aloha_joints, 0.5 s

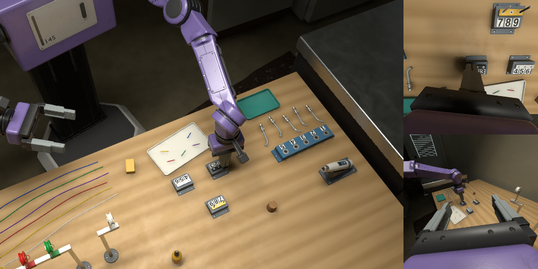R joints 141 100 44 138 101 21 -31, 479 -193 303, 68 72 -15, 73 -67 12, 94. L joints 100 7 41 38 114 77 -25, 692 165 53, 9 -4 -99, -38 -93 0, 1. Torso joints 726. Camera 1080 -311 1199, -37 36 -86, 63 78 5
[1.737, 0.116, 0.723, 0.665, 1.984, 1.351, -0.430, 0.02, 2.466, 1.752, 0.762, 2.402, 1.768, 0.374, -0.547, 1.00, 0.726]

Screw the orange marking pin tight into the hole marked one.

[1.742, 0.105, 0.696, 0.664, 2.002, 1.343, -0.289, 0.17, 2.466, 1.752, 0.761, 2.402, 1.770, 0.373, -0.550, 1.00, 0.727]
